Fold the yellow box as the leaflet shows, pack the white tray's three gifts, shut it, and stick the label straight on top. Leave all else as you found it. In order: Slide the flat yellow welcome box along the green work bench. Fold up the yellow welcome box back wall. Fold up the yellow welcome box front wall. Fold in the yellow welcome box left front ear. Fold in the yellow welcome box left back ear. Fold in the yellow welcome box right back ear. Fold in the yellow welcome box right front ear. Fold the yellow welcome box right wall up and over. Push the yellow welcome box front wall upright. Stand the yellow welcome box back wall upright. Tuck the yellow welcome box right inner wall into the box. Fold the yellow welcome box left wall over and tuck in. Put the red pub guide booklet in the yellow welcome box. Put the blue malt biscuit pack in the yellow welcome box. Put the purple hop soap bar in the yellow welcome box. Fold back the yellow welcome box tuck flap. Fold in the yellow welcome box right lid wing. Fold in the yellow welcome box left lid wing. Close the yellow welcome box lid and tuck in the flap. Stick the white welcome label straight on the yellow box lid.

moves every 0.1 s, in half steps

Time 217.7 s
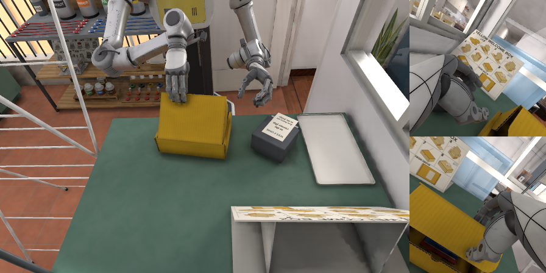C548 R470631412502596472488472405055t513514634i525585635m507585635r488585631e393625466 L525635409442532425424512564043t514479634i525420635m506419635r489419631e556675531

R496542499479504503500t501509499i500496500m500497500r500494500
R496540499482506502500t501509499
R495534497487504501500t500508499r500499500 L499498502
R497530498492502502500t500507499i500497500m500497500r500499500
R497522498t500507499i500497500
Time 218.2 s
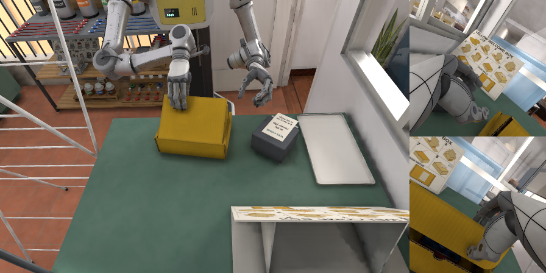C548 R470640411499591459486460410049t513518634i525582635m507583635r488581631e391631469 L525635409442532425424512564043t514479634i525420635m506419635r489419631e556675531

R497512498t500507500
R497506498t500505500i500499500
Rt499503500m500499500
Rt499502500i500501500
R496506499500500500500t499501500
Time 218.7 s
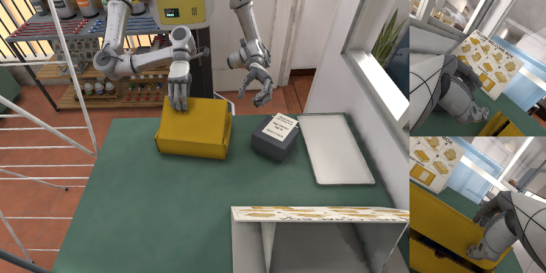C548 R470640411499591459486459410048t513518634i525582635m507582635r488580631e391632470 L525635409442532425424512564043t514479634i525420635m506419635r489419631e556675531

R496510499496500499500t499501499
R497516501493500500500t499501499
R498520503494500501500t499502500
R498520506
R498518506503500499500t500503500
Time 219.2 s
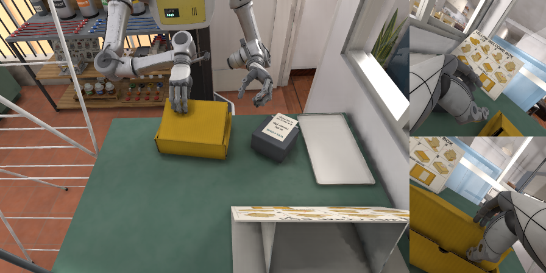C548 R470644412499590456486456411053t513514634i525583635m507583635r488580631e390634471 L525635409442532425424512564043t514479634i525420635m506419635r489419631e556675531

R498516506510500499500t500504500i500501500m500499500e500500500
R498512503518500498500
R499506502519500496500
hold
hold
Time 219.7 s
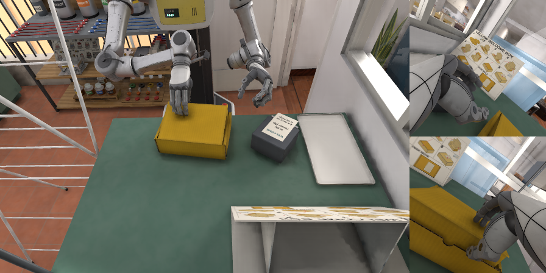C548 R470647413500594466485466407051t513517634i525584635m507584635r488580631e391634471 L525635409442532425424512564043t514479634i525420635m506419635r489419631e556675531

hold
R496500499503496499500t500501500m500500501r500501500 Lt500498500i500503500m500503500r500503500
R496500499506494499500t499496500i500505500m500505501r500507500 Lt501496500i500504500m500505500r500505500
R496502499508496498500t499491500i500511500m500511501r500514500 Li500504500r500505500
R497504501509500497500t498490499i500512500m500512500r500515500 Lt501496500i500504500m500504500r500504500
R498502503509500497500m500509500 Lm500503500
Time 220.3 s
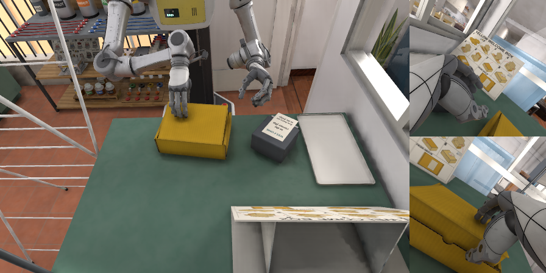C548 R470647412502596471487471405068t512509634i525594635m507594636r488593632e390634471 L525635409442532425424512564034t514475634i525425635m506425635r489425631e556675531

R498502506508500498500 Lt500501500i500499500m501500500
R498506506507500500500 Lt500496500i500502500m500501500
R498512506507500500500 L501498503t500500501i500501500
R498516506 L508500506497502491500t500499500i500501500m500501500
R498516506m499497500 L518500509492506480500t500499500
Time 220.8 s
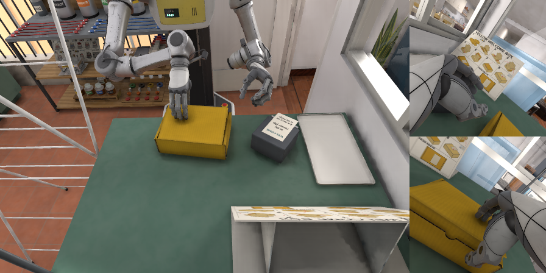C548 R470649414502597476487477404076t511506633i525597635m507600635r488597631e391635472 L526635409442532425425514564030t515473634i525427635m506427635r489426631e557675532

R499514504 L529500514486510471500t500499500
R498512503m499496500 L537500517482512466500
R498512503m499495500 L538498518481512463500
R497510501m500494500 L538498518479512462500
R497510501 L539500517479512462500
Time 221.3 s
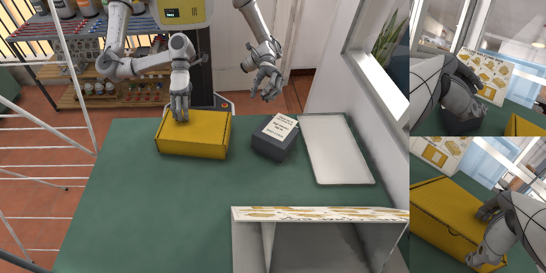C548 R470652414502597476487477404076t511506633i525597635m506599635r488597631e390636473 L535636413446539425441545566029t515472634i525427635m507427635r489426631e572669541

R497508501m500494500 L539502517481512463500
R499508502 L538502515481512463500
R498504503 L537502513481512463500
R493488503e493490496 L535506509481512463500
R488470504503498499500m500494501e489482491 L536510504480512465500
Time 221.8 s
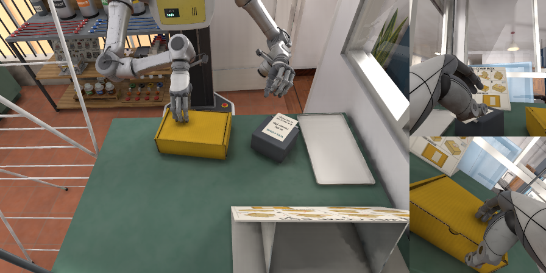C548 R470652414502597476487477404074t511506633i525597635m506595635r488597631e390636473 L546637417452544424469572562029t515472634i525427635m507427635r489426631e583662550

R476452501503494499500m500498500e476474489 L537516498479512462500
R461450498503486502500m500502500 L539520492479512462500
R439462491508476503500m500504500 L539522485481512463500
R424480488511468505500 L538526479481510463500
R418488486513464506500 L535530476481510463500
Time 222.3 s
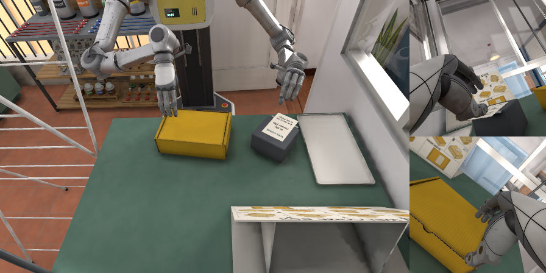C548 R458643412503598482504482402075t511506633i525597635m506596635r488597631e376629472 L557643413460546421503587549029t515472634i525427635m507427635r489426631e586660549

R420490487511464505500 L535532476483512465500
R428490488509468504500 L533528476483510467500e498498463
R440490489508474503500 L527522482486508474500e496500466
R466492494506486502500 L514512490493506486500e497498479
R487496498503496499500 L506500499499502494500
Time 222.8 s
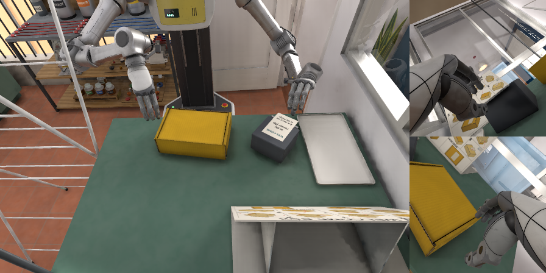C548 R442641409502600491530491405075t511506633i525597635m506597635r488597631e358622477 L564650408465545418529589536029t515472634i525427635m507427635r489426631e585660541

L501498503
L499498502
hold
hold
L496496502
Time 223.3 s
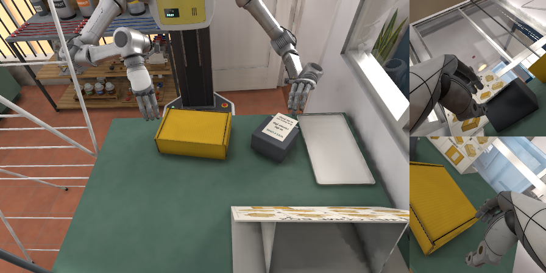C548 R442641409503600491530491405075t511506633i525597635m506597635r488597631e358622477 L565650408465545418529588536029t515472634i525427635m507427635r489426631e585659541

R498498503
hold
hold
hold
L490502493
L482506483
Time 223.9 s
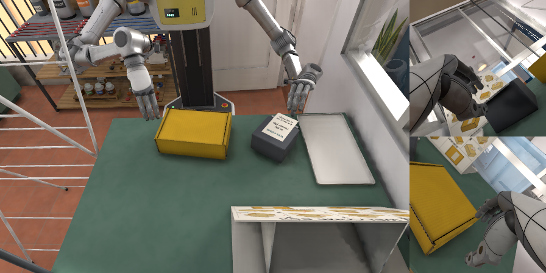C548 R442641409502600491529491405075t511506633i525597635m506597635r488597631e358622477 L564650407465545418529588536029t515472634i525427635m507427635r489426631e585659541

L475508476
L473508472
L475504476
L479498481
L488498489
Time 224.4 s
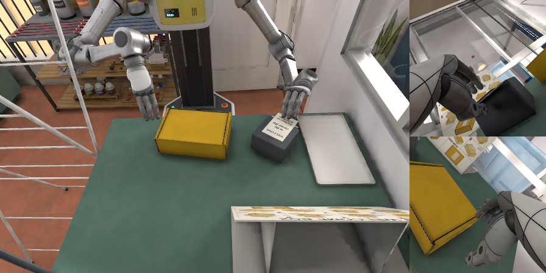C548 R442641409502600491529491405075t511506633i525597635m506597635r488597631e358622477 L558652400465545418529588536029t515472634i525427635m507427635r489426631e581661534

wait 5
L499496504
hold
hold
L499498502
hold
Lt500498500i500501500m500501500r500502500
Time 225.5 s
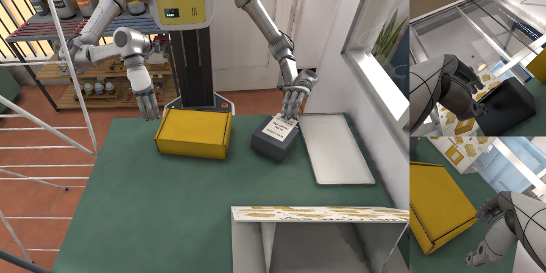C548 R442641409503600491529491405075t511506633i525597635m506597635r488597631e358622477 L558652400465545418529588536029t515472634i525427635m507427635r489426631e581661534

Lt501495500i500504500m500505500r500505500
Lt501495500i500504500r500505500
Lt501495500i500505500m500505500r500505500
Lt501496500i500505500m500505500r500505500
Lt501496500i500505500m500505500r500505500
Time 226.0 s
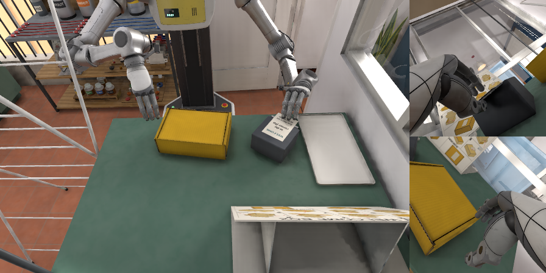C548 R442641409503600491529491405075t511506633i525597635m506597635r488597631e358622477 L558652400465545418529588536017t516466634i525432635m507433635r489432631e581661534

Lt501496500i500505500m500505500r500505500
Lt501496500i500505500m500505500r500505500
Lt501496500i500505500m500505500r500505500
Lt501496500i500505500m500505500r500505500
Lt501496500i500505500m500505500r500505500
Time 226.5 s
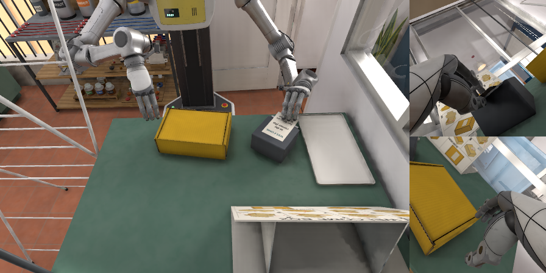C548 R442641409503600491529491405075t511506633i525597635m506597635r488597631e358622477 L558652400465545418529588536002t517459634i525441636m507442635r489441632e581661534

Lt501496500i500505500
Lt500498499i500502499m500501499r500503500
Lt501491496i499505497m500502498r500504500
Lt502485494i498508496m499504497
Lt501484494i498510496m499505498r500503499
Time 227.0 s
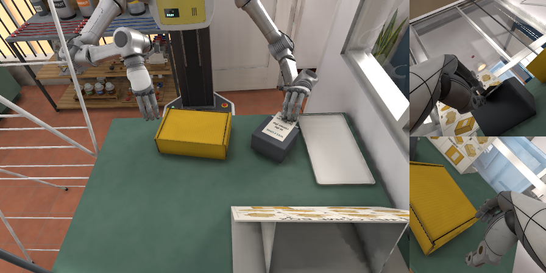C548 R442641409503600491529491405075t511506633i525597635m506597635r488597631e358622477 L558652400465545418529588536000t517457634i525442635m507443635r489446632e581661534

Lt501485494r500504498
Lt501485494
Lt501485494
Lt501485494
Lt501485494
Lt501485494
Lt501485494
Lt501485494
Lt501485494
Lt501485494
L499496502t501485494
L497488501t501485494
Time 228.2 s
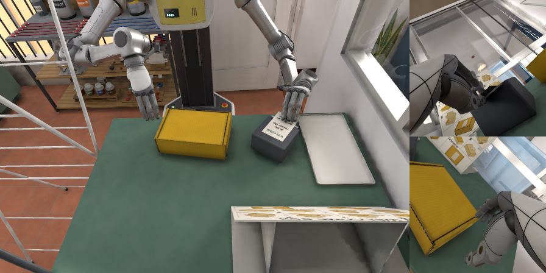C548 R442641409503600491529491405075t511506633i525597635m506597635r488597631e358622477 L558652400465545418529588536000t517457634i525443635m506444635r489447632e581661534

L496478499t501485494
L495466497t500485495
L492460494t500486495r500502499
L490454493t500486495
L490450493t500487495
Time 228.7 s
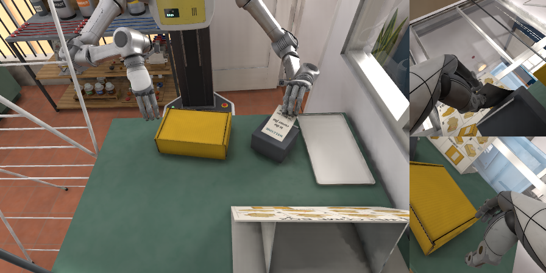C548 R442641409503600491529491405075t511506633i525597635m506597635r488597631e358622477 L556643398465545418529588537000t518456633i525444635m506444635r489450630e585657532

L488444492t500487495m500505497
L488440489t500487495
L482438491t500487495
L471442493t500487495
L448454499498492499500t500487495
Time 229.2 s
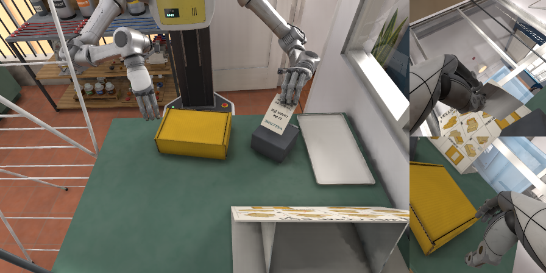C548 R442641409502600491529491405075t511506633i525597635m506597635r488597631e358622477 L551628395466546418529588537000t518456633i525444635m506444635r489450630e591649527

L426470506498486499500t499487495
L410484512498482499500t499487495
L405494516500482500500t499487495
R499498502 L402500517500482500500t499487495e467522478
L405502516500484500500t499487495e462522470
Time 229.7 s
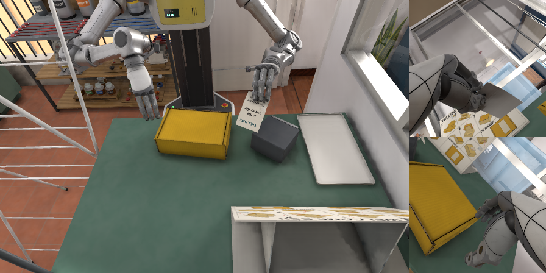C548 R442641409502600491529491405075t511506633i525597635m506597635r488597631e358622477 L528626397480546413523588541000t518456633i525444635m506444635r489450630e586653523

L405502516500484500500t499487495e453526466
L405502516500482500500t499487495e443530462
L404500515498482499500t499487495e431532459
L404500515498484499500t499487495e421534460
L405500516500484500500t499487495e410534462
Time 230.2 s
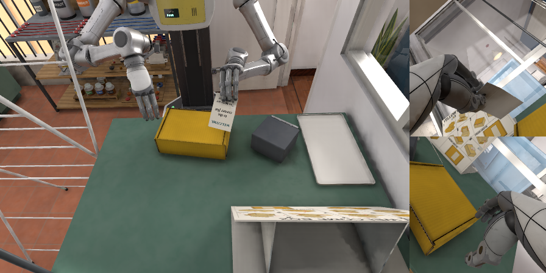C548 R441641409502600491529491405075t511506633i525597635m506597635r488597631e358622477 L504627400494545411516589544000t518456633i525444635m506444635r489450630e570661514

L405502516500482500500t499487495e401532465
L405502516500482500500t499487495
L406502515500484500500t499487495
L417502512500486500500t499487495
L433500511501488498500t499487495e422508480
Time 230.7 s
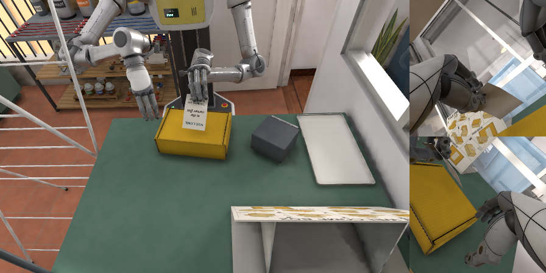C548 R441641409503600491529491405075t511506633i525597635m506597635r488597631e358622477 L483628403506545411510589545000t518456633i525444635m506444635r489450630e543669507

L461498508t499487495e458502484
L488498504500498500500t499487495e486500493
Lt498487495e498498499
Lt498487495
L501500503t498487495
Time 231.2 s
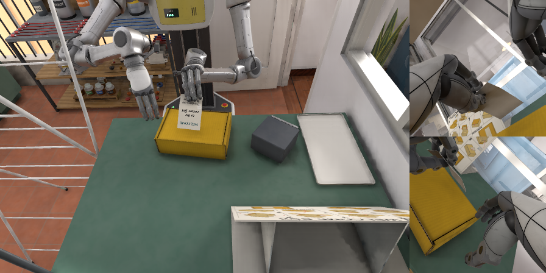C548 R441641409503600491529491405075t511506633i525597635m506597635r488597631e358622477 L478628404510545411509588546000t518456633i525444635m506444635r489450630e538669505

L500510500t498488495
L499520497499500497500t498488495
L499532494499498494500t498488495
R504498501 L501536496t498487496
R516498494502496501500 L502534504t498488496
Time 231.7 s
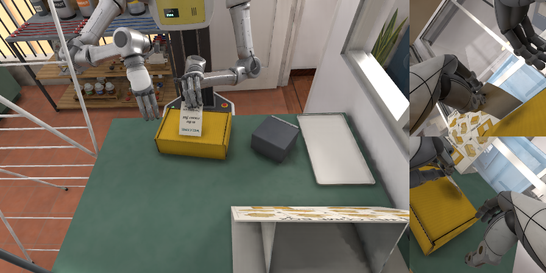C548 R442641409503600492530491405075t511506633i525597635m506597635r488597631e358622477 L477635402512544411511588546000t518456633i525444635m506444635r489450630e538670507

R530496487505492503500 L504528512t498487496e511506512
R548496479508490503500 L503526517t498488495e513506513
R555496474509488504500 L504526515t498488495
R559498472509488504500 L504526515t498488495
R560502475509488504500e557474466 L504526515t498488495
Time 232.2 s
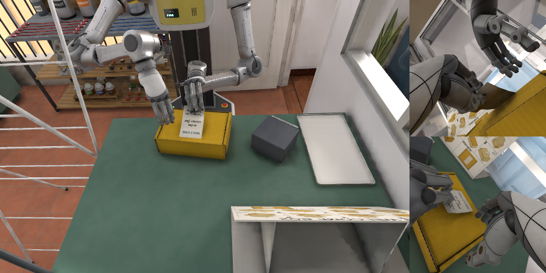C548 R455641403499600500540500408075t511506633i525597635m506597635r488597631e370618469 L478643406511545411510588546000t518456633i525444635m506444635r489450630e540673512

R555508479506488502500 L501522513t498488495
R545512482503490502500 L501516510t498488495
R535516487503492502500 L499508504501500498500t498488496
R530514491502492501500 L501502503t498488496
R517508497 Lt498488496
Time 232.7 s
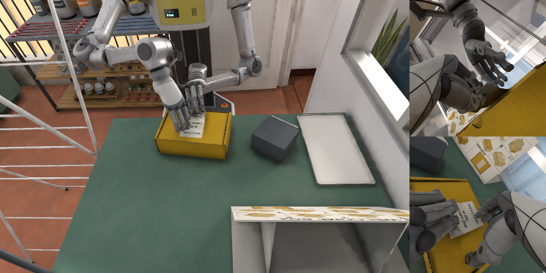C548 R466645399497600504547505412075t511506633i525597635m506597635r488597631e381615464 L479646407512545411511588546000t518456633i525444635m506444635r489450630e541674514

R504502501 Lt498487495
Lt497488495
Lt497488495
Lt497488495
Lt497488496
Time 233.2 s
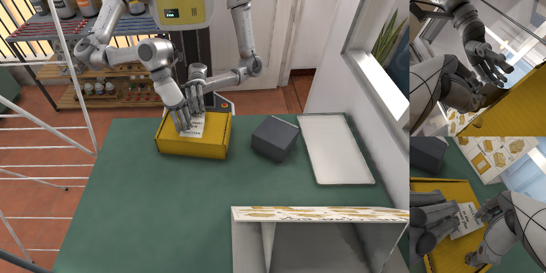C548 R466646399497600504547505412075t511506633i525597635m506597635r488597631e381615464 L479646407512545411511588546000t518456633i525444635m506444635r489450630e541674514

R501496503 Lt497488496
Lt497488496
Lt497488495
Lt497488495
Lt497488495
